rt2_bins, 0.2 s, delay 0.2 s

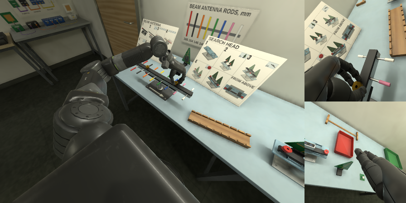R 297 -480 322, -8 -7 -99, 92 -39 -5, 30, tips 56 104 75, 27 143 97, 4 153 102, -18 144 97, -40 123 85. L 470 278 148, 0 0 -100, -74 67 0, 13, tips 25 -35 123, 24 -62 125, 2 -63 125, -10 -43 56, -22 -42 51. Base. Head 45 50. Camera 62 53 542, 42 45 -79, 70 -71 -3

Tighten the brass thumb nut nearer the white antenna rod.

0 128 128 128 128 128 128 177 128 128 128 128 128 128 128 128 128 128 128 128 128 128 128 128 128 133 128 128 128 152 123 139 129 128 120 128 130 120 128 128 129 131 128 129 130 128 128 128 128 128
